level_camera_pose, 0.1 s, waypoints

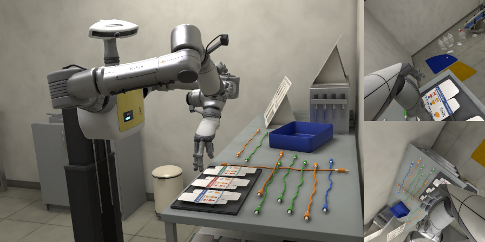R 122 128 1152, 43 4 90, 8 99 -8, 33, tips 14 26 135, 25 75 136, 6 75 135, -11 75 131. L 46 416 1280, 0 100 2, 36 -2 93, 104, tips 9 10 133, 26 -112 135, 6 -113 135, -11 -43 72. Base. Camera 563, -1 21 98, 100 7 0
R530532538543504590508599492033t500500500i500500500m500500500r500500500 L512604570500600502536498593104t500500500i500500500m500500500r500500500 B500500500

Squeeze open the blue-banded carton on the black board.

R530532538544504590508599492027t500502500i500498500m500498500r500498500 L514619565501600502535498593104i499500500
